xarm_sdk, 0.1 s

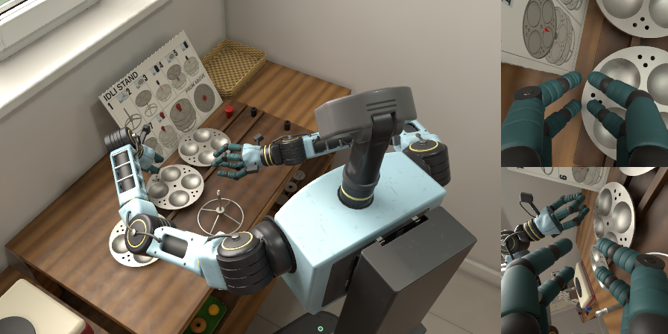R 496 73 153, 57 75 -34, -20 -28 -94, 24, tips 19 -20 131, 19 20 132, -19 20 132, -19 -20 131. L 661 231 81, 29 -35 -89, -77 -63 0, 5, tips 19 11 131, 19 -11 131, -19 -11 131, -19 11 131. Base. Camera -296 444 1127, 57 -34 -75, -52 -86 0
right.set_servo_cartesian([495.7, 73.3, 153.3, -110.1, -0.6, -36.8])
right.set_gripper_position(183)
right.move_thumb(18.6, -20.2, 131.3)
right.move_index(18.6, 20.0, 131.5)
right.move_middle(-18.6, 20.0, 131.5)
right.move_ring(-18.6, -20.0, 131.5)
left.set_servo_cartesian([661.4, 231.0, 81.2, -179.9, -27.0, -50.7])
left.set_gripper_position(42)
left.move_thumb(18.6, 11.0, 130.8)
left.move_index(18.6, -10.7, 130.8)
left.move_middle(-18.6, -10.7, 130.8)
left.move_ring(-18.6, 10.7, 130.8)
base.move(0.0, 0.0, 0.0)

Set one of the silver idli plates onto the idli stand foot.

right.set_servo_cartesian([498.6, 106.8, 114.4, -117.8, 2.6, -45.4])
right.set_gripper_position(180)
right.move_thumb(18.6, -19.5, 130.9)
right.move_index(18.6, 19.5, 131.1)
right.move_middle(-18.6, 19.5, 131.1)
right.move_ring(-18.6, -19.5, 131.1)
left.set_servo_cartesian([661.4, 231.1, 81.2, -179.9, -27.1, -50.8])
left.set_gripper_position(43)
left.move_thumb(18.6, 11.9, 131.1)
left.move_index(18.6, -11.0, 130.9)
left.move_middle(-18.6, -11.0, 130.9)
left.move_ring(-18.6, 11.0, 130.9)
base.move(0.0, -0.2, 0.0)
